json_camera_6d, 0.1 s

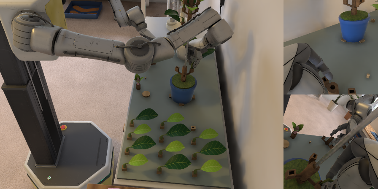R 229 -139 1307, 4 71 70, -65 -52 56, 0, tips 17 39 134, 17 62 135, 7 49 68, -11 47 60. L 31 -204 1568, -15 94 29, -93 -24 27, 23, tips 14 -24 134, 16 -78 136, 7 -47 80, -11 -43 71. Base. Camera 998, -1 -73 -68
{"right": {"position": [0.229, -0.139, 1.307], "rotation": [-0.763, 0.478, -0.436, -0.645, -0.516, 0.564], "gripper": 0.000, "thumb": [0.017, 0.039, 0.134], "index": [0.017, 0.062, 0.135], "middle": [0.007, 0.049, 0.068], "ring": [-0.011, 0.047, 0.060]}, "left": {"position": [0.031, -0.204, 1.568], "rotation": [-0.323, 0.231, -0.918, -0.934, -0.237, 0.269], "gripper": 0.023, "thumb": [0.014, -0.024, 0.134], "index": [0.016, -0.078, 0.136], "middle": [0.007, -0.047, 0.080], "ring": [-0.011, -0.043, 0.071]}, "base": [0.000, 0.000, 0.000]}

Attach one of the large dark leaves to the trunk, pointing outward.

{"right": {"position": [0.229, -0.136, 1.311], "rotation": [-0.762, 0.478, -0.436, -0.646, -0.515, 0.564], "gripper": 0.000, "thumb": [0.016, 0.048, 0.132], "index": [0.019, 0.054, 0.132], "middle": [0.007, 0.049, 0.068], "ring": [-0.011, 0.046, 0.061]}, "left": {"position": [0.031, -0.204, 1.568], "rotation": [-0.323, 0.231, -0.918, -0.934, -0.237, 0.269], "gripper": 0.023, "thumb": [0.013, -0.023, 0.134], "index": [0.016, -0.077, 0.136], "middle": [0.007, -0.047, 0.080], "ring": [-0.011, -0.044, 0.071]}, "base": [0.000, 0.000, 0.000]}
